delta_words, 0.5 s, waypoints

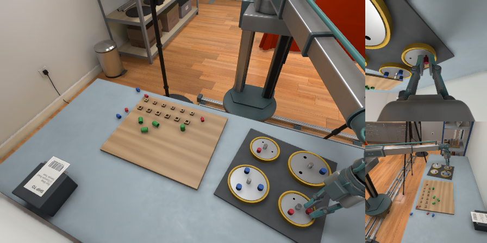R 306 583 186, -33 94 -9, 27 0 -96, 11. Base. Camera 633, -5 75 66, 100 7 0

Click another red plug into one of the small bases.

R right 1 down 23 near 1 tipaway 0 close 11 B500500500
